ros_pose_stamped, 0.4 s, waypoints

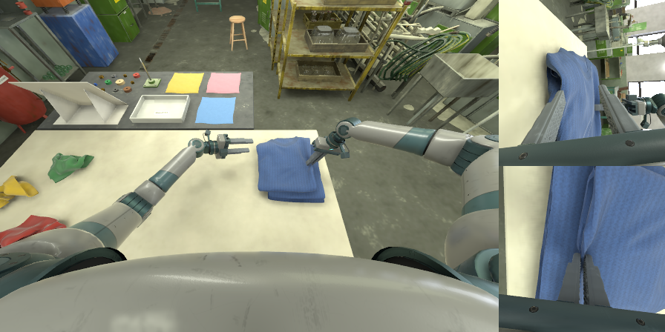R 586 -310 885, 0 29 -96, 0 96 29, 6. L 662 2 931, 29 -91 -30, 10 -28 95, 57. Base. Head 0 58. Camera 125 -1 1599, 53 0 -85, 0 -100 0
right_pose: {position: {x: 0.5861, y: -0.3100, z: 0.8849}, orientation: {x: -0.002, y: -0.990, z: -0.144, w: 0.001}}
right_gripper: {position: 0.0062}
left_pose: {position: {x: 0.6620, y: 0.0022, z: 0.9305}, orientation: {x: 0.796, y: 0.126, z: 0.090, w: 0.586}}
left_gripper: {position: 0.0570}
base: {forward: 0.0000, left: 0.0000, turn_left: 0.000}
head: {pan: -0.002, tilt: 1.011}

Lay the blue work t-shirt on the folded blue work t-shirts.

right_pose: {position: {x: 0.5767, y: -0.3332, z: 0.8866}, orientation: {x: -0.002, y: -0.978, z: -0.206, w: 0.002}}
right_gripper: {position: 0.0054}
left_pose: {position: {x: 0.6616, y: 0.0018, z: 0.9298}, orientation: {x: 0.793, y: 0.126, z: 0.090, w: 0.590}}
base: {forward: 0.0001, left: -0.0005, turn_left: 0.000}
head: {pan: -0.011, tilt: 1.002}
